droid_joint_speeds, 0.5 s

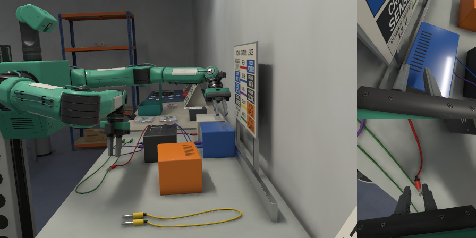R joints 85 40 -93 130 -94 97 25, 396 -158 857, -7 -16 -98, 90 -43 0, 24. L joints 91 18 -93 42 -52 68 -63, 834 87 956, 12 -64 -76, -98 -19 0, 30. Torso joints 555. Base. Camera 677 -1394 1210, -2 98 -18, 100 2 -4

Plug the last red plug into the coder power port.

[-0.11, 0.03, -0.09, -0.03, -0.18, -0.07, -0.16, 0.79, 0.00, 0.00, 0.00, 0.00, 0.00, 0.00, 0.00, 0.73, 0.000, 0.000, 0.000, 0.000]
